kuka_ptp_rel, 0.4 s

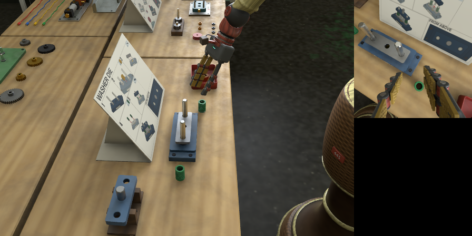R joints 43 18 31 95 54 25 80, 560 -359 136, 47 4 -88, 16 -99 4, 48. Torso joints 259. Camera 955 633 874, -22 -74 -64, -95 31 -3

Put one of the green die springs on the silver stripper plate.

PTP_REL {A1 3.33, A2 -2.99, A3 12.34, A4 -4.52, A5 22.08, A6 -1.83, A7 -14.85}
